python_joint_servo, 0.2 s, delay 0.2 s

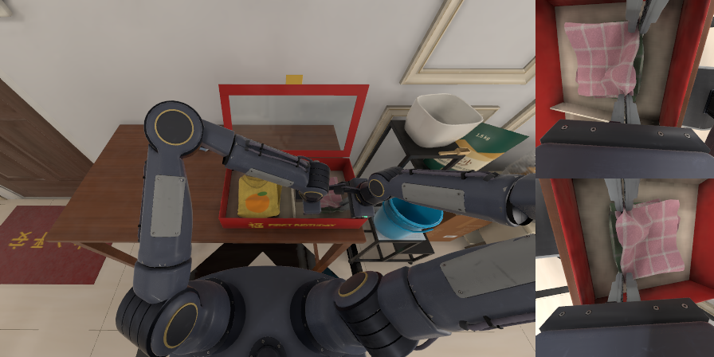R joints 50 14 41 131 -42 28 -69, 365 -259 44, 24 12 -96, 97 0 24, 6. L joints -20 58 43 102 -72 59 9, 374 -139 45, 24 -12 -96, -97 1 -24, 2. Torso joints 426. Base. Head 0 54. Camera 45 -1 650, 58 0 -81, 0 -100 0
right.servo_j([0.879, 0.242, 0.723, 2.285, -0.731, 0.496, -1.199])
right.gripper.move(0.006)
left.servo_j([-0.350, 1.021, 0.746, 1.775, -1.256, 1.022, 0.162])
left.gripper.move(0.002)
torso.move(0.426)
base.move(0.000, 0.000, 0.000)
head.move(0.001, 0.948)

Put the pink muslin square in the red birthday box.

right.servo_j([0.890, 0.206, 0.740, 2.293, -0.698, 0.500, -1.214])
right.gripper.move(0.032)
left.servo_j([-0.351, 1.010, 0.761, 1.783, -1.248, 1.036, 0.167])
left.gripper.move(0.030)
head.move(0.003, 0.948)
